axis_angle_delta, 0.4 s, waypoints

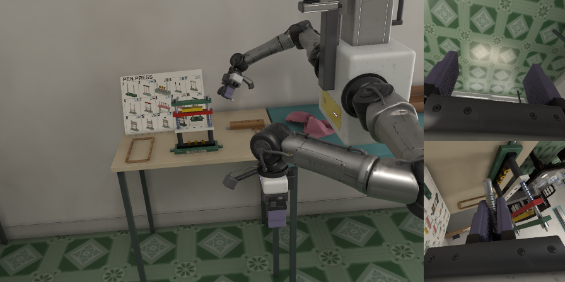R 397 -631 950, 44 50 -75, -46 84 29, 11. L 340 420 1049, 0 0 -100, 0 -100 0, 94. Base. Camera 457 1200 1628, 1 -89 -45, -100 2 -8

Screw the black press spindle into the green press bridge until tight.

right position: 7.7 7.8 6.9; rotation: 0.36 -0.64 0.68 27.8; gripper: 0.0
left position: 0.0 0.0 0.0
base: 0.0 0.0 0.0
